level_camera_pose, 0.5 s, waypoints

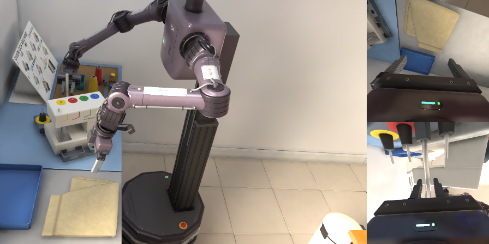R -360 1111 1538, 12 17 -98, 99 0 12, 30. L -140 962 981, -26 97 3, 27 10 -96, 110. Base. Camera 1282, 11 61 79, 98 -18 0
R410778634512517402599500512030 L465741495474597503527510404110 B500500500

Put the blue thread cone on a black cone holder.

R415772665490538408599500490030 L465740495
